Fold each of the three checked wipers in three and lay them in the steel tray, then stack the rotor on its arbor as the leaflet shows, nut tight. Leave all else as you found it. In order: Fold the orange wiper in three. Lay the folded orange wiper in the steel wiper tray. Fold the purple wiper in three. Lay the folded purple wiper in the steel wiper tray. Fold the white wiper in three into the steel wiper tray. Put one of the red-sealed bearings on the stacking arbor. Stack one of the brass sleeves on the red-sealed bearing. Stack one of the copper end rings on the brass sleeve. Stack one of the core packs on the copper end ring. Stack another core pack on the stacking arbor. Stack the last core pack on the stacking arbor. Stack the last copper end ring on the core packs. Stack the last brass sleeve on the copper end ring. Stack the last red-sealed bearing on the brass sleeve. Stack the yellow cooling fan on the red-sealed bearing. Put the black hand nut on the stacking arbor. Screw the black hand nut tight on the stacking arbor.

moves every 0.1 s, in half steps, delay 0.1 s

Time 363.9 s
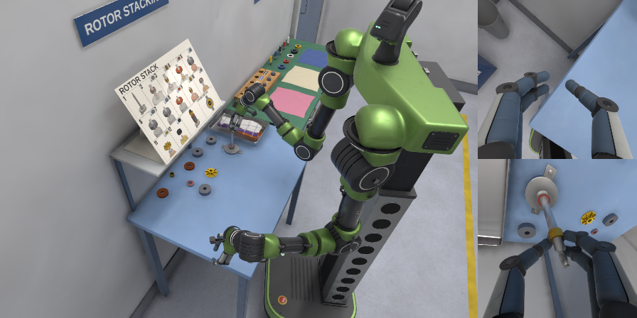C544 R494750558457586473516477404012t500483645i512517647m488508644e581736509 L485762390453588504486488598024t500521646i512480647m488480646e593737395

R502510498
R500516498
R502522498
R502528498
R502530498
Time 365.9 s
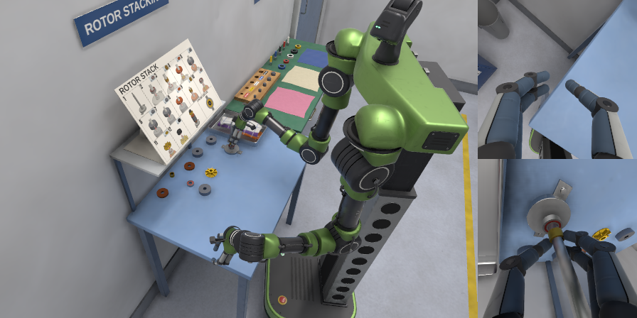C544 R494772558457586473516477404012t500483645i512517647m488508644e587737505 L485762390453588504486488598024t500521646i512480647m488480646e593737395

hold
hold
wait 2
R500500500
R500502500
hold
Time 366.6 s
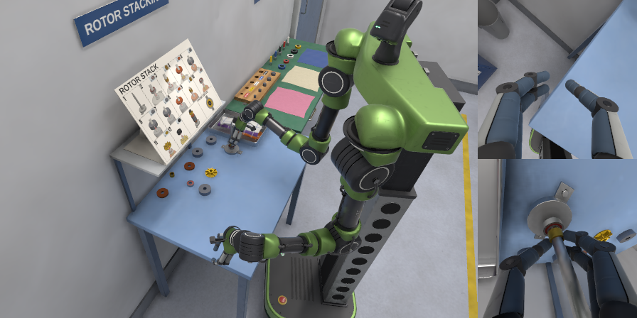C544 R494774558457586473516477404012t500483645i512517647m488508644e587737504 L485762390453588504486488598024t500521646i512480647m488480646e593737395

R502502498
R502502498
R502504498
hold
R502504498
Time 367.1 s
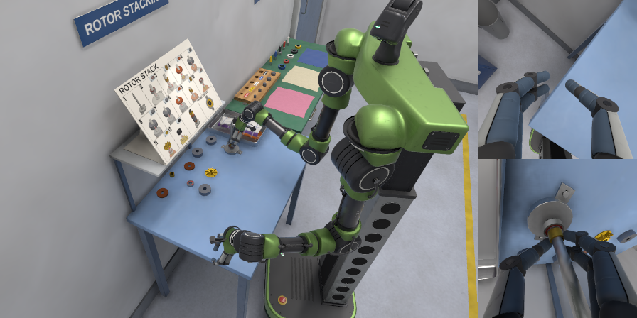C544 R494774558457586473516477404012t500483645i512517647m488508644e587737504 L485762390453588504486488598024t500521646i512480647m488480646e593737395

hold
R502504500
R500504500
hold
R500504498
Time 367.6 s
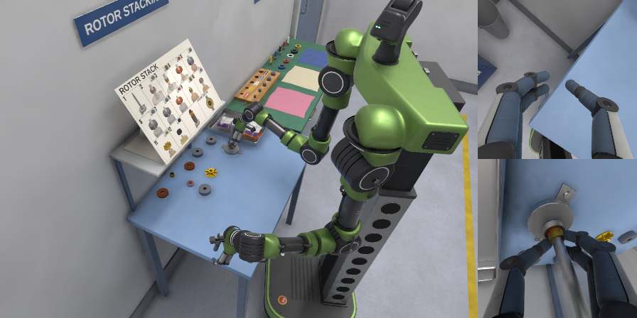C544 R494775558457586473516477404012t500484645i512517647m488508644e588737504 L485762390453588504486488598024t500521646i512480647m488480646e593737395

R500506498
R502500500
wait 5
Ri500486495
R500498498t500504499i500493498
Rt500499500i500500501
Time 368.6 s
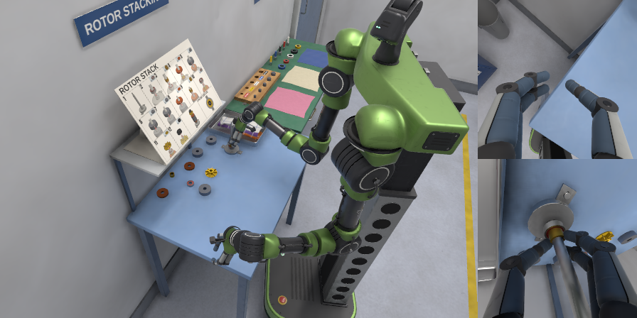C544 R494775558457586473516477404011t500484645i512517647m488508644e588737504 L485762390453588504486488598024t500521646i512480647m488480646e593737395

Rt500498500i500501500m500502500
Ri500502500
Ri500501499m500502500
hold
Rt500497500i500503500m500504501
